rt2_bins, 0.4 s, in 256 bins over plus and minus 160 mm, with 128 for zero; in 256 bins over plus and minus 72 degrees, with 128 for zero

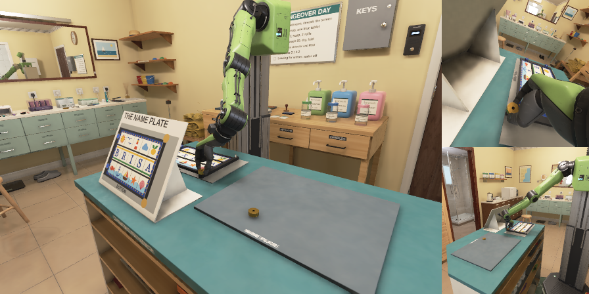R 334 -586 35, 5 -24 -97, -99 -12 -2, 11, tips 16 29 125, 15 65 125, 7 45 63, -11 42 56. Base. Camera 1005 -930 367, -80 51 -32, 54 84 -3

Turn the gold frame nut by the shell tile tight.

0 128 128 128 128 128 128 206 127 114 131 127 141 130 128 128 128 128 128 128 128 128 128
